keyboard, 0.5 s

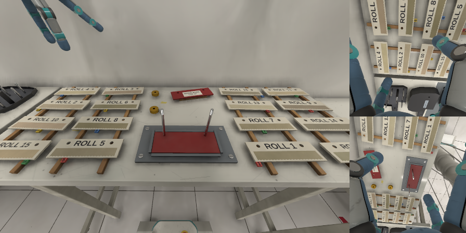R 181 -41 213, 0 100 0, -59 0 -81, 86, tips 0 -53 123, 95 0 109, 0 47 123, -95 0 109. L -248 48 286, 0 100 0, 76 0 -65, 86, tips 0 53 124, 96 0 108, 0 -47 124, -96 0 108. Base. Head 0 43. Camera 233, 0 68 73, 100 0 0

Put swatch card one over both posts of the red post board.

R> d4 f58 s8 q51 x28 thumb 0 15 0 middle 0 -7 0 L> a72 f94 w3 e34 j1 x27 thumb 0 -14 0 middle 0 7 0
